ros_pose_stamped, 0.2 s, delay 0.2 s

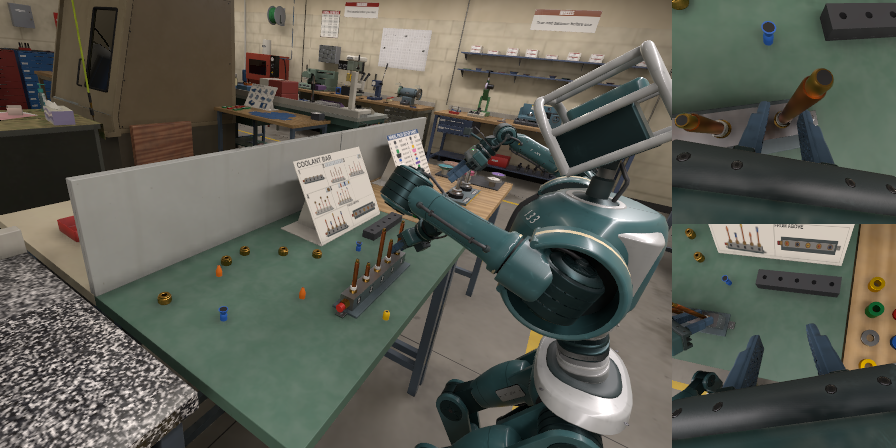R 400 -404 264, 58 21 -79, 35 -94 1, 50. L 448 -139 68, 61 -22 -76, -35 -94 -1, 33. Base. Camera 116 833 586, 46 -78 -42, -83 -54 10
right_pose: {position: {x: 0.4003, y: -0.4044, z: 0.2643}, orientation: {x: -0.930, y: -0.170, z: -0.322, w: 0.053}}
right_gripper: {position: 0.0501}
left_pose: {position: {x: 0.4485, y: -0.1386, z: 0.0675}, orientation: {x: 0.924, y: -0.168, z: 0.339, w: 0.059}}
left_gripper: {position: 0.0328}
base: {forward: 0.0000, left: 0.0000, turn_left: 0.000}

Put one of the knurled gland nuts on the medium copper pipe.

right_pose: {position: {x: 0.4002, y: -0.4044, z: 0.2643}, orientation: {x: -0.930, y: -0.170, z: -0.322, w: 0.053}}
left_pose: {position: {x: 0.4479, y: -0.1385, z: 0.0695}, orientation: {x: 0.924, y: -0.169, z: 0.339, w: 0.058}}
left_gripper: {position: 0.0516}
base: {forward: 0.0001, left: 0.0000, turn_left: 0.000}
